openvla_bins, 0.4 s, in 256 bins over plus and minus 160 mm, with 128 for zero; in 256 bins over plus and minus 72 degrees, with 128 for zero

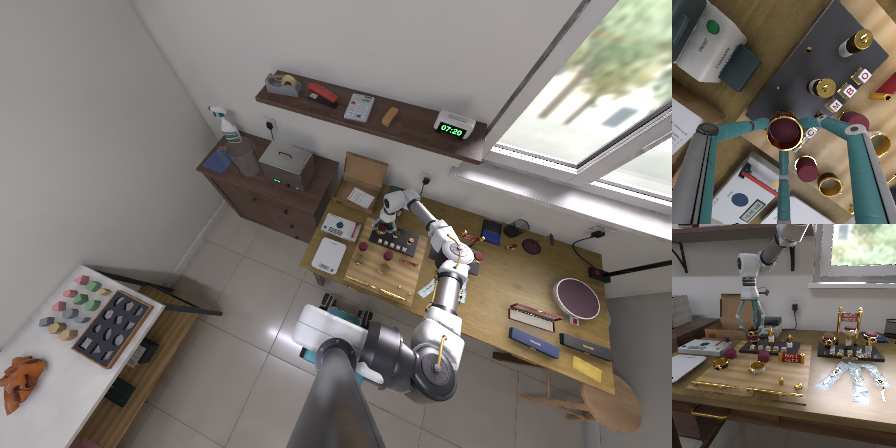R 262 18 1269, 1 42 91, -22 89 -40, 51, tips 0 -31 199, 28 16 199, -28 16 199. Base. Camera 1257, 0 -42 -91

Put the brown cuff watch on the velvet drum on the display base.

128 131 135 128 128 128 53 128 128 128 128 128 128 128 128 128 128 128 128
